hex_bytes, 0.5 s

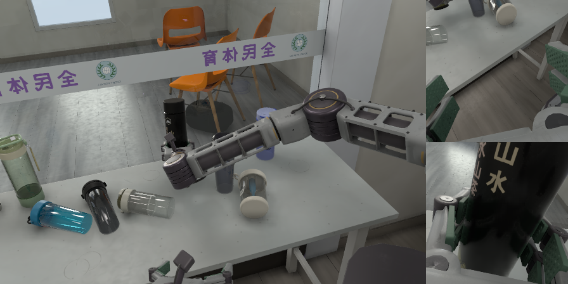R -142 641 961, -13 31 94, 99 2 14, 64. L -53 576 428, 24 53 81, 97 -14 -19, 112. Camera 751, -2 54 84, 100 4 0

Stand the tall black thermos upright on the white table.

7568B6950815A9F7C48DF800800800800800800000
